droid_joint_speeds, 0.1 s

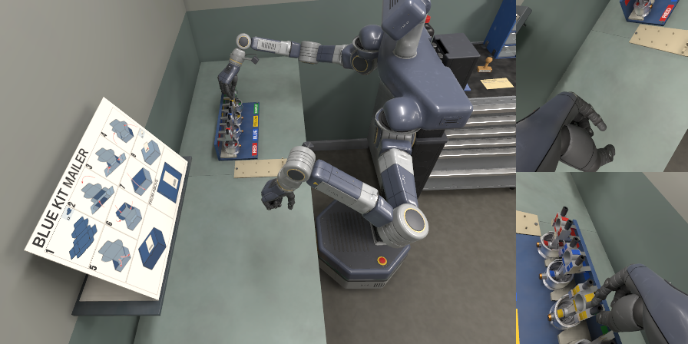R joints 42 75 -57 52 85 -76 -45, 647 -298 158, 3 3 -100, 70 71 5, 0, tips 6 39 125, 24 55 125, 6 44 74, -10 41 66, -22 40 59. L joints 78 87 -63 96 92 -96 -7, 419 372 241, -24 11 -96, -88 40 26, 12, tips 15 -27 124, 15 -65 125, 7 -43 74, -10 -40 66, -22 -39 60. Torso joints 589. Base. Camera 408 928 1074, 9 -64 -77, -100 -3 -9

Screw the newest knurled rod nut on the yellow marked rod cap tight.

[0.00, 0.00, 0.00, 0.00, 0.00, 0.00, 0.00, 1.00, 0.000, 0.000, 0.000, -0.010, 0.011, 0.005, 0.000, 0.000, 0.000, 0.000, 0.000, 0.000, 0.000, 0.000, 0.000, 0.00, 0.00, 0.00, 0.00, 0.00, 0.00, 0.00, 0.88, 0.000, 0.000, 0.000, 0.000, 0.000, 0.000, 0.000, 0.000, 0.000, 0.000, 0.000, 0.000, 0.000, 0.000, 0.000, 0.000, 0.000, 0.000, 0.00]
